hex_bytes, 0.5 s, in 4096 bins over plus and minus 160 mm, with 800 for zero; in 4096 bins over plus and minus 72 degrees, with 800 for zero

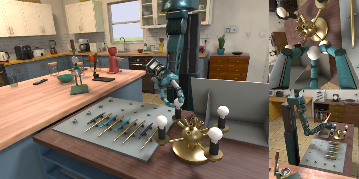R 178 310 722, 34 77 -54, -16 61 77, 36, tips 0 -26 152, 23 13 152, -23 13 152. Base. Camera 481, -2 31 95, 100 6 0

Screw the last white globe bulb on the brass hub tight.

7EF8077EB86A96C9BCDB9800800800800800800800800800800800800
